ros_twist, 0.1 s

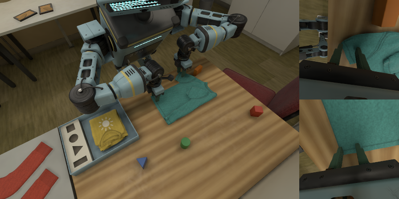R 398 -95 771, 0 0 -100, 100 -7 0, 34. L 332 134 773, -1 1 -100, 100 -5 -1, 35. Base. Camera 813 -335 1456, -51 25 -83, 52 85 -6

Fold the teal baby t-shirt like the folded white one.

right_twist: {linear: {x: 0.000, y: 0.000, z: 0.000}, angular: {x: 0.00, y: 0.00, z: 0.00}}
right_gripper: {position: 0.034}
left_twist: {linear: {x: 0.010, y: 0.004, z: 0.010}, angular: {x: 0.00, y: 0.00, z: -0.04}}
left_gripper: {position: 0.035}
cmd_vel: {linear: {x: 0.000, y: 0.000}, angular: {z: 0.00}}
